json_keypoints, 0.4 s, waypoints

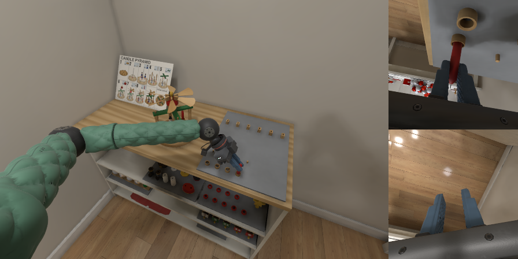R 462 -471 321, 0 0 -100, 96 29 0, 25. L 619 -80 65, -16 -69 -71, 97 -22 0, 13. Base. Head 11 40. Camera 143 13 642, 75 15 -65, 19 -98 0
{"right": {"points": [462.6, -470.7, 440.9, 440.5, -477.2, 320.9, 484.1, -464.0, 320.8]}, "left": {"points": [638.2, 2.0, 150.1, 635.1, -83.9, 64.8, 603.4, -76.5, 64.8]}, "base": [0.0, 0.0, 0.000], "head": [0.196, 0.695]}

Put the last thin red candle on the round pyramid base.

{"left": {"points": [637.9, 2.0, 164.7, 629.1, -82.5, 79.4, 609.2, -77.9, 79.4]}, "base": [0.1, 0.0, 0.000]}
